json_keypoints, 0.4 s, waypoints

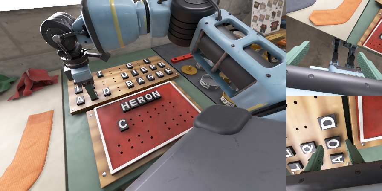R 579 -82 857, 0 -1 -100, -98 19 0, 50. L 378 210 1134, 0 0 -100, 0 -100 0, 110. Base. Head -38 48. Camera 216 -48 1172, 53 -41 -74, -61 -79 0
{"right": {"points": [579.3, -81.4, 977.2, 613.5, -88.8, 857.2, 545.1, -75.2, 857.2]}, "left": {"points": [377.9, 210.2, 1253.9, 377.9, 144.9, 1134.0, 378.0, 274.9, 1133.7]}, "base": [0.0, 0.0, 0.000], "head": [-0.662, 0.838]}

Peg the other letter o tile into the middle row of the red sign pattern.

{"right": {"points": [582.1, -81.0, 954.8, 616.9, -88.1, 835.0, 548.3, -75.1, 834.6]}, "left": {"points": [377.8, 210.1, 1253.9, 377.8, 144.8, 1134.1, 377.8, 274.8, 1133.8]}, "base": [-0.2, -0.1, 0.000]}
